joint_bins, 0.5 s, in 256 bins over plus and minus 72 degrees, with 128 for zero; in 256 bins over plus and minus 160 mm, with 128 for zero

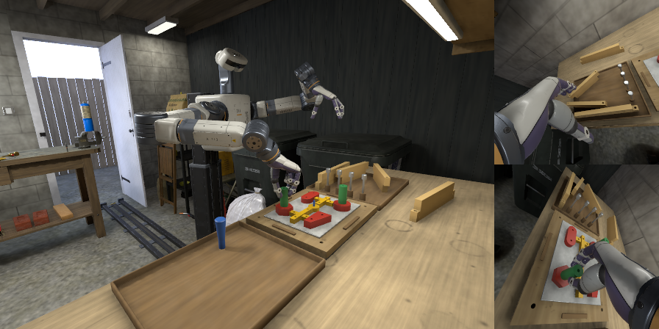R joints 53 86 -58 103 113 -57 -49, 474 -399 102, 3 -1 -100, 56 83 1, 17, tips 15 30 124, 23 63 125, 7 60 125, -10 43 56, -22 42 51. L joints 97 25 -68 107 66 -105 73, 528 46 314, 0 0 -100, -100 0 0, 96, tips 15 12 123, 21 -106 124, 4 -106 125, -13 -107 122, -28 -104 102. Torso joints 687. Base. Camera 695 -1107 384, -43 87 -24, 90 44 -4

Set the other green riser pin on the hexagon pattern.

128 128 128 128 128 127 128 59 128 115 131 128 136 130 128 135 130 128 128 128 128 128 128 128 128 128 128 128 128 128 255 128 128 128 128 128 128 128 128 128 128 128 128 128 128 128 128 128 128 128
